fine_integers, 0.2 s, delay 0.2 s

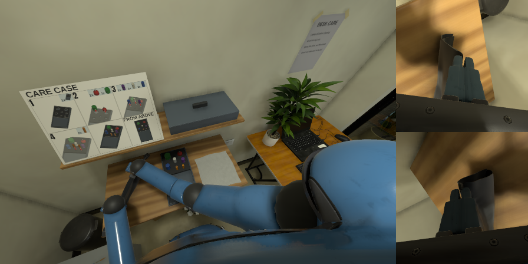R 563 231 108, 40 37 -84, -42 -74 -53, 3. L 379 335 106, 22 39 -89, 44 77 45, 3. Base. Camera 103 -24 905, 61 -20 -77, -32 -95 0
56328,23121,10790,-25141,7350,-4073,268,37918,33501,10630,7595,28475,6830,290,0,0,0

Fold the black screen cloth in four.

53332,17708,4728,-25977,7248,-2958,542,34821,28123,4646,7634,28493,6758,525,-7,-5,0
